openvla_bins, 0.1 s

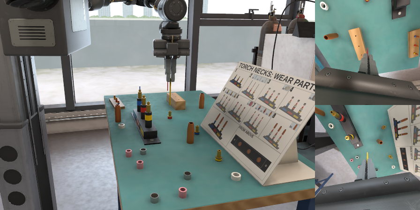R 42 -88 836, 0 95 31, 100 -1 6, 3. L 52 -162 1276, -1 95 31, -98 -7 20, 3. Base. Camera 414, 1 -95 -31

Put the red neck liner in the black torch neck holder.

117 120 136 128 128 128 0 128 128 128 128 128 128 0 128 128 128
